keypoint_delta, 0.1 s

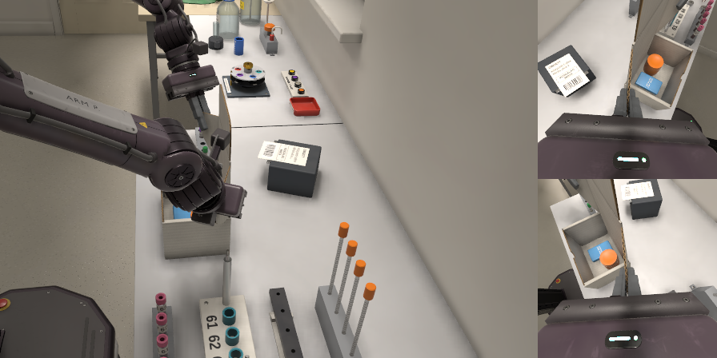R -42 608 711, 16 75 65, 97 0 -23, 2. L -96 607 985, 39 75 -54, -81 1 -58, 2. Base. Camera 776, 4 60 79, 100 -7 0

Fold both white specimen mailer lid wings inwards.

R475501510526499496531499484 L481500482523499512523500525 B500500500
